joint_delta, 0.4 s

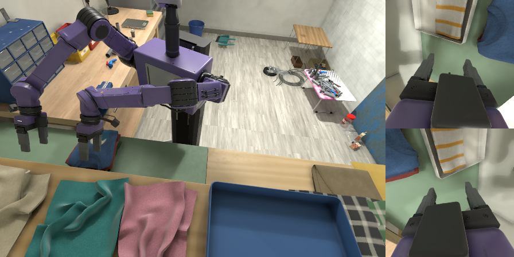R joints 145 -10 -16 93 -134 44 11, 642 -249 1019, 49 22 -84, 78 32 54, 73. L joints 121 1 66 84 -61 -91 38, 556 -43 1019, 51 18 -84, -78 -31 -54, 74. Torso joints 718. Base. Camera 748 475 1686, -58 -28 -76, -50 87 6

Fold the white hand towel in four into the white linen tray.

R604462479582453573515517 L579538529581603435517517 T499 B500500500
